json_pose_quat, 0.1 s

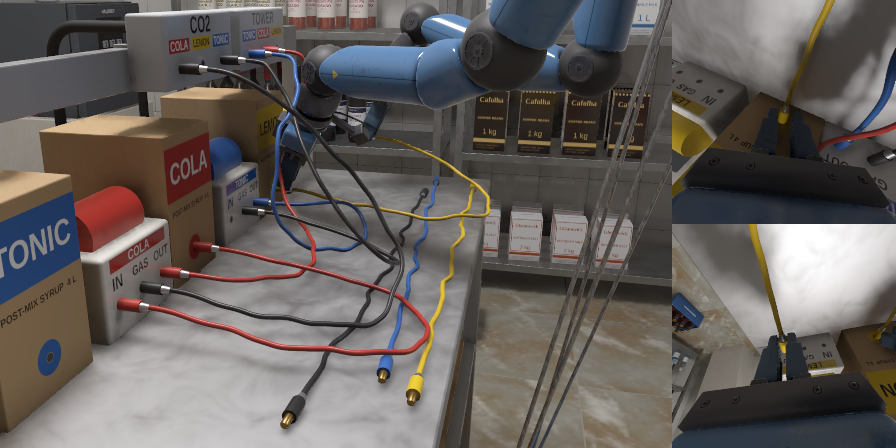R 488 -352 107, 42 0 -91, 1 100 0, 12. L 585 -139 63, 42 -32 -85, 3 94 -34, 21. Base. Camera 209 966 364, 24 -92 -31, -97 -25 0
{"right": {"position": [0.488, -0.352, 0.107], "rotation": [0.217, 0.005, 0.976, -0.001], "gripper": 0.012}, "left": {"position": [0.585, -0.139, 0.063], "rotation": [0.213, -0.023, 0.962, -0.172], "gripper": 0.021}, "base": [0.000, 0.000, 0.000]}

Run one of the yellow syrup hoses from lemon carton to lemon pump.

{"right": {"position": [0.499, -0.344, 0.103], "rotation": [0.218, 0.005, 0.976, -0.001], "gripper": 0.000}, "left": {"position": [0.549, -0.134, 0.092]}}
